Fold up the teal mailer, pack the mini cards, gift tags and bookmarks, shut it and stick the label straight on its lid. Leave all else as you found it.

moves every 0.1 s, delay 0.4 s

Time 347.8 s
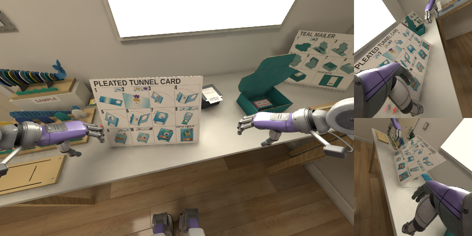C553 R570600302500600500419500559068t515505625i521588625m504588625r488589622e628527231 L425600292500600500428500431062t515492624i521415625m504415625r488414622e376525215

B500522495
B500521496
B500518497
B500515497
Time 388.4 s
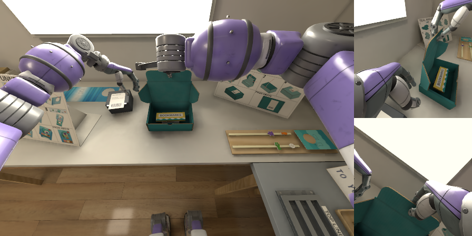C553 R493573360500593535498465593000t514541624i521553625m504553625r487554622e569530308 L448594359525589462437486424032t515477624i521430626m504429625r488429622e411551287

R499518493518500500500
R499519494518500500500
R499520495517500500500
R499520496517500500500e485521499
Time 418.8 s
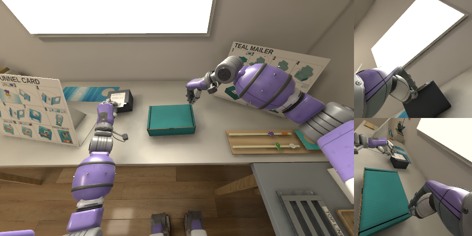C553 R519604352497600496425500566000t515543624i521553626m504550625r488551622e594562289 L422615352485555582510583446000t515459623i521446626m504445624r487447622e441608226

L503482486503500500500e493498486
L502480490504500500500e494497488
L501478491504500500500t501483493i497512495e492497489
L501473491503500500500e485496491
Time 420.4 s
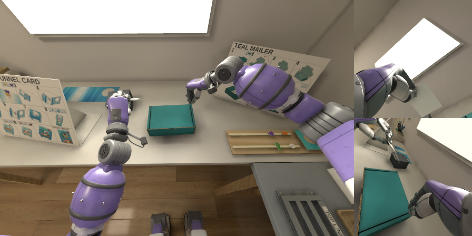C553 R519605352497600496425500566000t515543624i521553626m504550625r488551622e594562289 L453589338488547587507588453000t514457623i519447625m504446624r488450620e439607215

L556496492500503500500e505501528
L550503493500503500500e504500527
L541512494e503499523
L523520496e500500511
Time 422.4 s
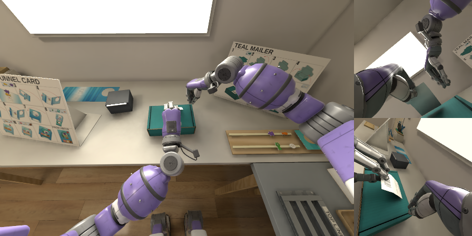C553 R519604352497600496425500566000t515543624i521553626m504550625r488551622e594562289 L498599333493547588504588454000t514457623i519447625m504446624r488450620e443608231

L500512495t503485493i501515493m501506496
R498500500 L500511496
R493501499 L500509496
R475505496 L500506498t502484494i499511495
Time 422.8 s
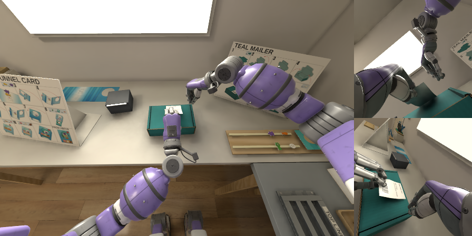C553 R519604352497600496425500566000t515543624i521553626m504550625r488551622e594562289 L498605332493547588504588454000t514457623i519447625m504446624r488450620e443608230

R459509493
R454512492 L500501500
R460512494
R472513495
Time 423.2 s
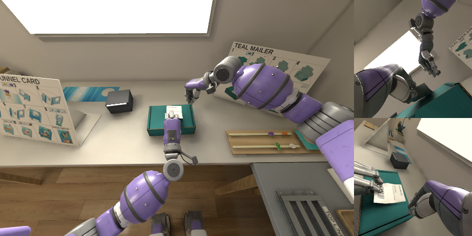C553 R516605352497600496425500566000t515543624i521553626m504550625r488551622e593562289 L498609330493547588504588454000t515458623i522448625m504446624r488450620e442608229

R486511498
R496507499
hold
hold
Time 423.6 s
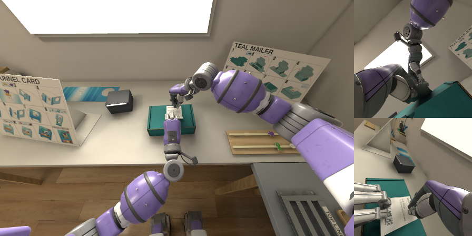C553 R499610349497600496424500565000t515543624i521553626m504550625r488551622e582567293 L498610330493547588504588453000t515457623i522448625m504446624r488450620e442608229

hold
R500502500
R500507500
R500509500
R499507500
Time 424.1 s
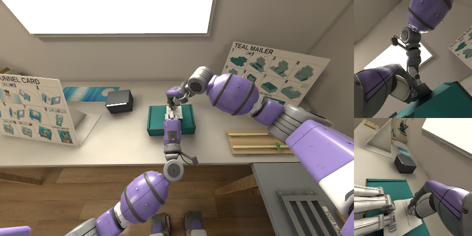C553 R497612348497600496425500566000t515543624i521553626m504550625r488551622e579568294 L498610330493547588504588453000t515457623i522448625m504446624r488450620e442608229

R500506500
Rt501506498i499498499
Rt501510496i499495498m500498499
Rt501512495
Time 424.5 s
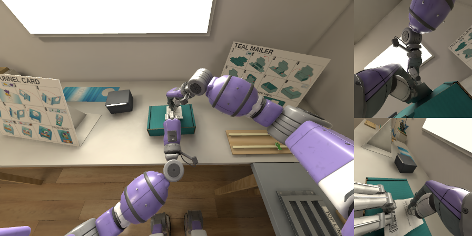C553 R497614348496600496424500566000t515543624i521553625m504550625r488551622e579569293 L498610330493547588504588453000t515457623i522447625m504446624r488450620e442608229

Rt501512496
Lt501493497i499507497m500503498
Lt499500500i500501500m500501500
R501505499 Lt500501500i500499500m500499500r500499500
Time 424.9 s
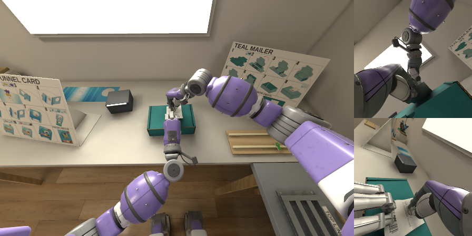C553 R496614349496600497424499566000t515543624i521553625m504549624r488551622e579569294 L498610331493547588504588454000t515457623i522447625m504446624r488450620e442608229

Lt500501500i500498500m500498500r500498500
R501504499 Lt500502500i500498500m500497500r500497500
Lt500503500i500497500m500497500r500496500
Lt500509500i500493500m500494501r500491501
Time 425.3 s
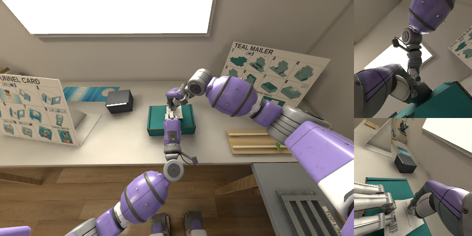C553 R496614349496600497424499566000t515544624i521552625m504549624r488551622e579569294 L498610331493547588504588454000t515458623i521447625m504446624r488450620e442608229

Lt500511501r499491501
Lt501511501
Lt501508500
Lr500499501
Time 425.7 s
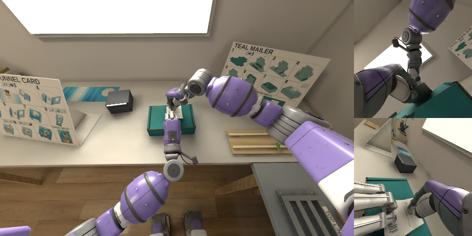C553 R496614348496600497424499566000t515544624i521553625m504549624r488551622e579569293 L498610330493547588504588453001t515460624i522444626m504443624r488447620e442608229

hold
Lt500499500r500499500
hold
Lt500497501
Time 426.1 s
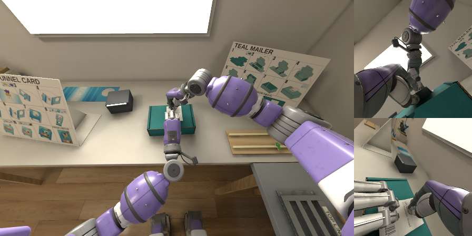C553 R496614348496600497424499566000t515544624i521553625m504549624r488551622e579569293 L498610330493547588504588453019t515472624i522438625m504438625r487438621e442608229

Lt500497501
L500500498t500497500
L501500494t500497500
L501500491
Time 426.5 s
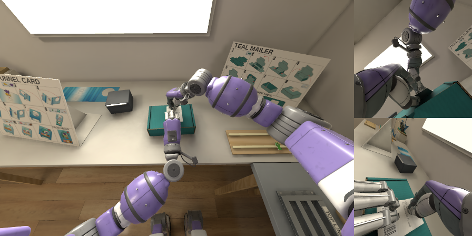C553 R496614348496600497424499566000t515544624i521553625m504549624r488551622e579569293 L498610331493547588504588454020t515473624i522438625m504438625r488437621e442608229

R501504500 L501500488t500497500
L501500486
L501499485t500498499
L502499485
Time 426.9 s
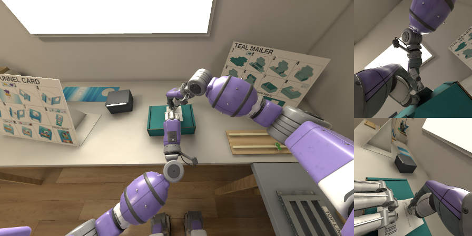C553 R496614348496600497424499566000t515544624i521553625m504549624r488551622e579569293 L498610330493547588504588454017t515470625i522438625m504438625r487437621e442608228

R502504500 L502499485
L496500488t500501500
L486501492
L477500496499500500500e478495495
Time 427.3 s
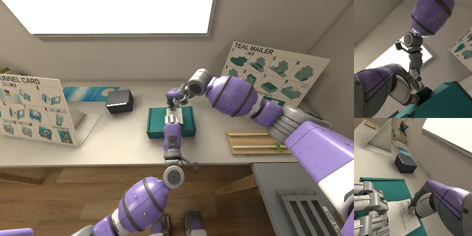C553 R496614348496600496424499565000t515544624i521553625m504549624r488551622e579569293 L498610325493547588504588454016t515469625i522438625m504438625r487437621e441608225

L471500499498500500500e474493496
L473499505494500500500e479494497
L479498513487500499500e489497501
L485497518483500499500e496499507
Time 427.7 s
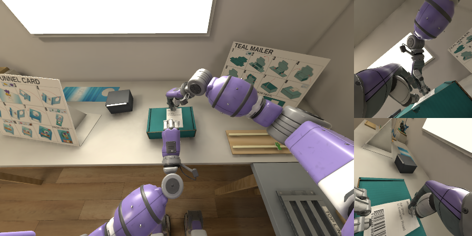C553 R496614348496600497424499565000t515544624i521553625m504549624r488551622e579569293 L496610319493547588504588453015t515468624i522438625m504438625r487437621e438607221

L487496520481500499500e498499515
L491500518485500499500e499500516
L496507516
L499513511
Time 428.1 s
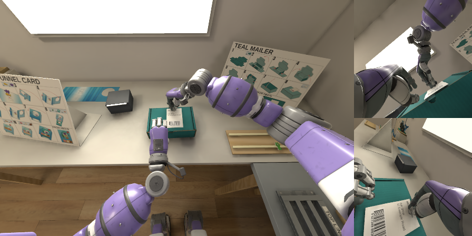C553 R496614348496600497424499565000t515544624i521553625m504549624r488551622e579569294 L485610321494555583504583445015t515468624i522438625m504438625r487437621e430605220

L500512506500500500500
L500509501
Lt500503501
Lt500506502
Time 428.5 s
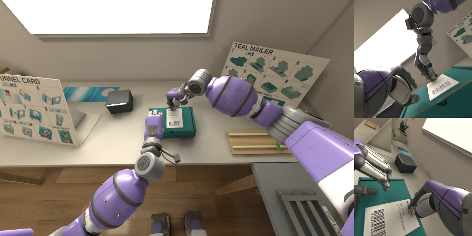C553 R496614348496600497424499565000t515544624i521553625m504549624r488551622e579569293 L481611328495571571505571430015t515468624i522438625m504438625r487437621e430605226

Lt499508502
Lt499510502
R501504497 Lt499511502
R502504491 Lt499512503
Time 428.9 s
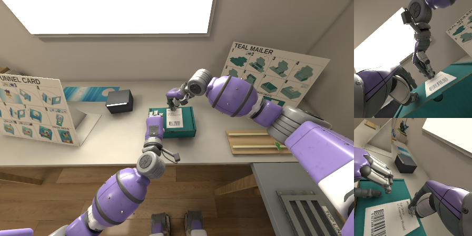C553 R496614348496600497424499565000t515544624i521553625m504550624r488551622e579569294 L481614329495570571505571430010t515463623i522438625m504438625r487437621e430605226

R502504485 Lt499513503
R502504483 Lt499513503
R502504483 Lt500514503
R502503484 Lt500515503
R501503483 Lt500516503
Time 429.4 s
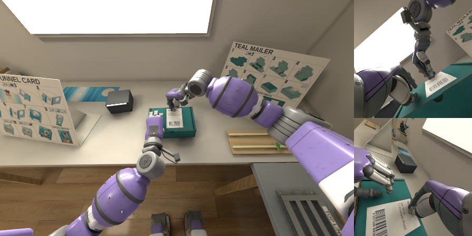C553 R496614347496600497425499566000t515545624i521553625m504550624r488551622e580570293 L481613329495570571505571430011t515464623i522438625m504438625r487437621e430605226

R502503483 Lt499517503
R502503483 Lt499517503
R502503483 Lt499518503
R501503484 Lt499519503
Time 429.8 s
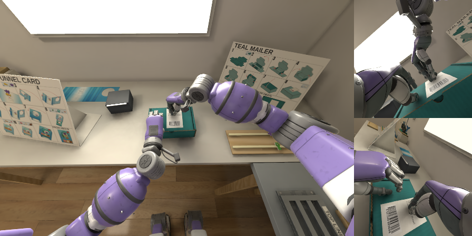C553 R497614340496600497425499566000t514545624i521553626m504550625r488551622e583571290 L481613329495570571505571430011t515464623i522438625m504438625r487437621e430605226

R501503484
R502503484 Lt499520502
R502503483 Lt499520502
R501503487t501506497i500496498m500498499 Lt499521502
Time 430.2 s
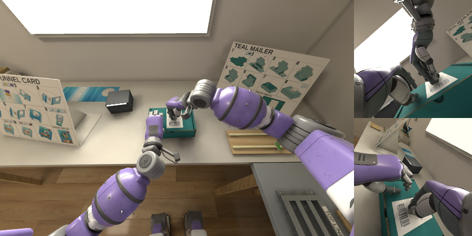C553 R497614333496600497425499566000t515545624i521553626m504550625r488551622e585572288 L481613329495570571505571430012t515465624i522438625m504438625r487437621e430605226

Rt501502499i500498499m500499500 Lt499521503
Lt499521503
Lt499522503
Rt500503499
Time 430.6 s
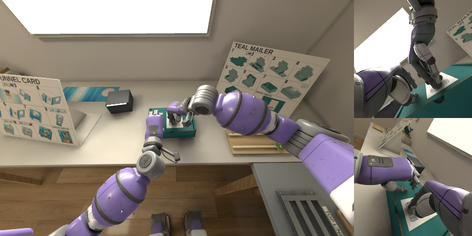C553 R498615327496600497425499566000t515545624i521553626m504550625r488551622e588574285 L481613329495570571505571430013t515466623i522438625m504438625r487437621e430605226

Lt499522503
Lt499523503
R501501499t500500499i500501500m500502501r499502500 L500505499t499530501i499493500m500493500r500494500
R501497499t500488501i500511501m500513502r499513501 L500501500t499538499i499488500m500488500r500489500
R501491500t500475501i501520501m499526503r499524501 L500495499t500545497i500484500m500484501r500485500
R501483501t500472500i500522500m500527500r500525500 L499489498498501500500t500541497r500488500
R505479501501501501500t500481500i500516500m500517499 L495486498497502500500t502534496i500494500m500494500
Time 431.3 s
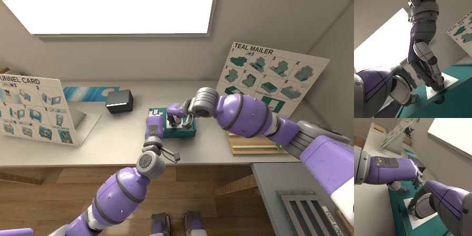C553 R498615325496600497424500566000t515543624i521554625m504550624r488551622e588574285 L481613330495570571505571430014t515467624i522438625m504438625r487437621e430605226

R513479501503503502500i499508499m501507498 L489485497496504501500t499523497
R524481501505504504500 L481484496495508502500t498511498e463484508
R534485501508506506500 L473485496493512502500t500492501e446473510
R542488502509507507500 L467487495491514502500t501480502e437462509
